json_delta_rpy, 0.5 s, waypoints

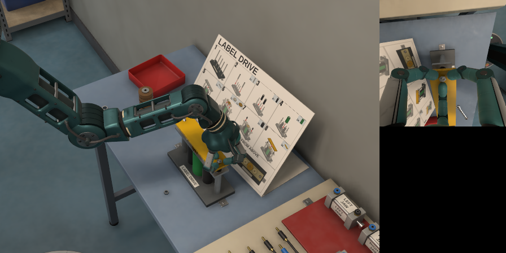R 536 -239 150, 0 0 -100, -79 62 0, 21, tips 0 -19 137, 16 9 137, -16 9 137. Base. Camera -37 -922 1263, 39 56 -74, 82 -57 1

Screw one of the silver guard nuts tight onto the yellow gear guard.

{"arm": {"position": {"x": 0.0, "y": 0.0, "z": -0.7}, "rotation": {"roll": 0.0, "pitch": -0.1, "yaw": -0.2}, "grip": 0.08, "thumb": {"thumb_x": 0.0, "thumb_y": 5.0, "thumb_z": -0.2}, "index": {"index_x": -4.2, "index_y": -2.1, "index_z": -0.8}, "middle": {"middle_x": 4.1, "middle_y": -2.1, "middle_z": -0.3}}, "base": {"forward": 0.4, "left": 0.0, "turn_left": 0.0}}
